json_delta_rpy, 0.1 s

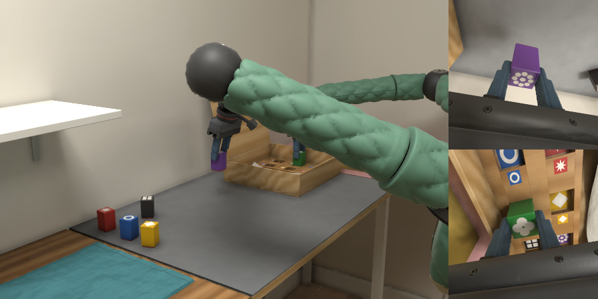R 784 -374 63, 1 0 -100, 0 100 0, 35. L 834 53 147, 26 0 -97, -1 100 0, 35. Base. Camera -121 1277 564, 59 -77 -25, -80 -60 -1

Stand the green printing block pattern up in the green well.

{"right": {"position": {"x": 0.0, "y": -0.4, "z": -1.2}, "grip": 0.24}, "left": {"grip": 0.23}}
